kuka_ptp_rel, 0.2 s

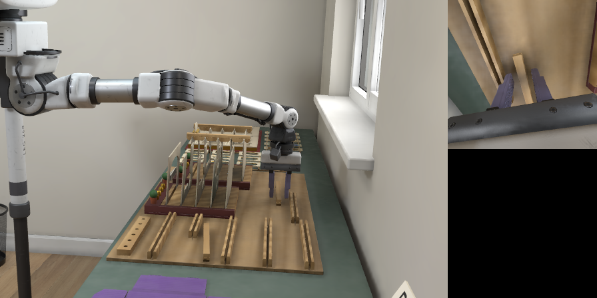R joints 8 96 -113 57 -72 74 135, 871 203 37, 0 -1 -100, -100 0 0, 32. Torso joints 606. Base. Camera 816 -1447 526, -6 97 -22, 100 7 3

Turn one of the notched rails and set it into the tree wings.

PTP_REL {A1 -0.22, A2 -0.66, A3 -0.28, A4 -0.53, A5 -0.21, A6 -0.45, A7 -0.23}
